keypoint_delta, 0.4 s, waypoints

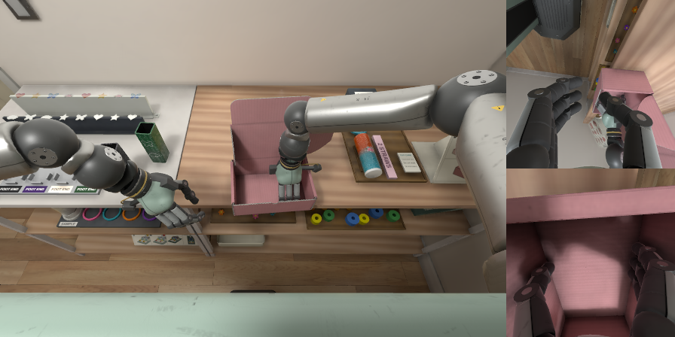R 106 677 377, 0 100 0, 9 0 -100, 117, tips 0 -67 146, 23 69 147, 0 68 147, -23 68 147. L -152 534 238, 50 86 5, -10 0 100, 26, tips 0 23 145, 23 -21 147, 0 -21 146, -23 -21 147. Base. Head 0 56. Camera 1563, 0 83 56, 100 0 0

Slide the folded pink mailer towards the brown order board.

R516500520499499510500500492t500485494i500506498m500510496r500511495 L500500500500500495499500504i500500500m500500500r500500500 B500500500
